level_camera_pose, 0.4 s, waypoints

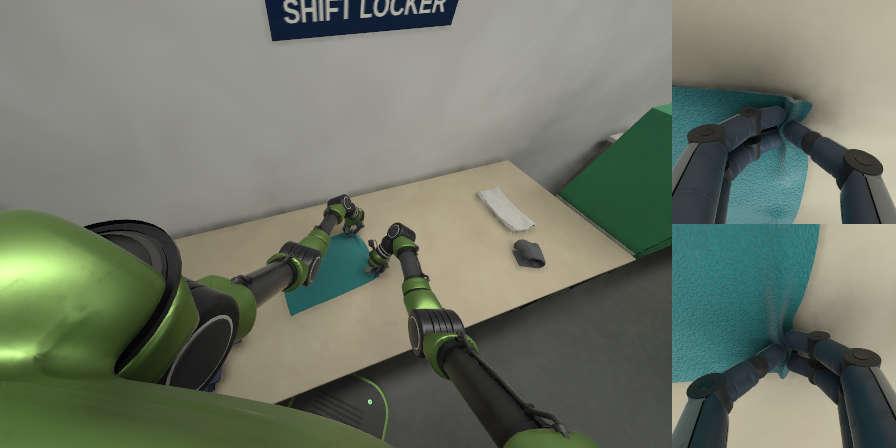R 164 869 422, 0 100 1, 91 0 41, 0, tips 0 -7 143, 12 9 145, -12 8 145. L 81 869 620, 1 100 0, 92 -1 38, 0, tips 0 8 142, 12 -8 144, -12 -8 145. Base. Head 22 52. Camera 1686, 0 79 61, 100 0 0
R541717355500600501591500541000t500500500i500500500m500500500 L520717405501600500592499538000t500500500i500500500m500500500 B500500500 E500500

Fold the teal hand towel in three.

R537709353503599515590491542000t500509496i500493498m500493498 L516709403507599511592489538000t500492496i500506498m500507497
